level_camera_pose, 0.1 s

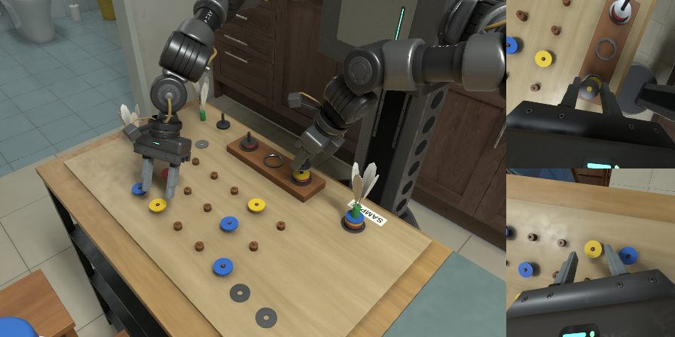R -204 582 627, -17 91 -39, -91 1 41, 50. L 109 550 689, -33 91 25, 61 0 79, 36. Base. Camera 648, 0 64 77, 100 0 0
R449645407483591461409501541050 L527638422467591525561500579036 B500500500

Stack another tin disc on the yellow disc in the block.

R447646405483591461408500539050 L528638425467591526561500579033
